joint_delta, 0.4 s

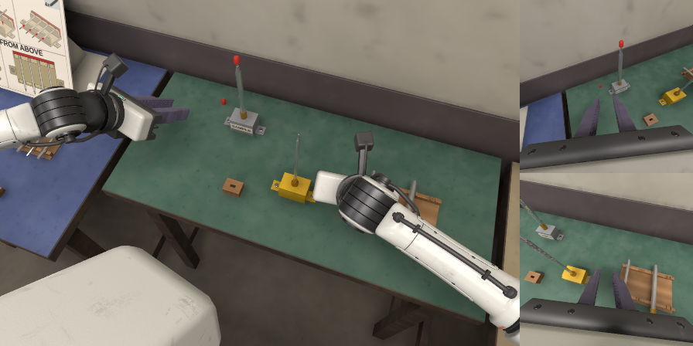R joints 110 43 -103 111 75 -67 68, 560 -143 99, 55 12 -83, 10 -99 -8, 29. L joints 129 56 -118 111 -97 51 -138, 586 215 173, 67 -22 -71, -31 -95 0, 32. Torso joints 205. Camera 174 -123 797, 45 18 -87, 31 -95 -4

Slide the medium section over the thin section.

R489445514335658415376500 L500500500500501500499500
